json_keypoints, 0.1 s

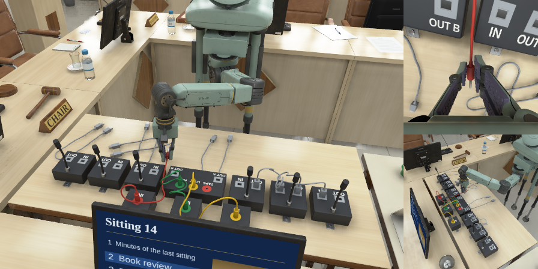R 772 -124 53, 1 0 -100, 21 -98 0, 13. Base. Camera 1649 161 827, -79 -14 -60, -19 98 1
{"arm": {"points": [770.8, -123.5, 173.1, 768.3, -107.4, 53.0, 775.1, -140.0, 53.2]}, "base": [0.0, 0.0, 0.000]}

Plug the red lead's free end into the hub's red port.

{"arm": {"points": [752.4, -120.5, 198.5, 769.3, -106.9, 80.0, 773.1, -126.9, 80.0]}, "base": [0.1, 0.0, 0.000]}
